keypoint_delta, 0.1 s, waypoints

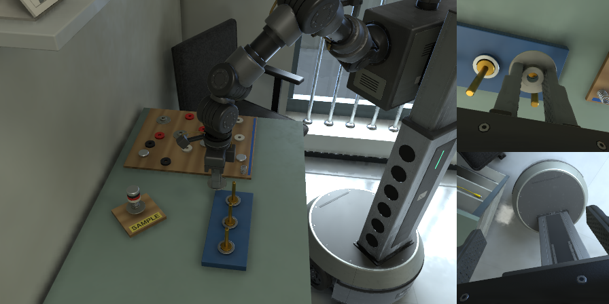R 419 541 1392, 0 100 0, 85 0 53, 110. L -13 722 760, 0 100 0, 12 0 99, 23. Base. Camera 1616, 2 64 77, 100 -2 0

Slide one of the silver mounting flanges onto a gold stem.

R501500500 L514480425498500494500500506 B500500500
